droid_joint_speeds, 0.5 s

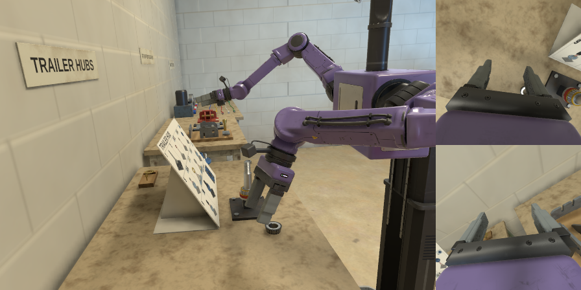R joints 153 38 -12 96 143 -30 34, 673 -493 284, 97 -5 -22, -12 -94 -30, 94. L joints 145 86 31 129 44 85 37, 467 362 124, 41 12 -91, 28 -96 0, 70. Torso joints 764. Base. Camera 511 990 461, 6 -96 -26, -100 -4 -7

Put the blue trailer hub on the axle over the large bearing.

[-0.46, 0.38, 0.95, -0.25, -0.78, 1.02, -0.56, 0.00, 0.00, 0.00, 0.00, 0.00, -0.01, 0.00, 0.00, 0.26, 0.003, 0.000, 0.000, 0.000]
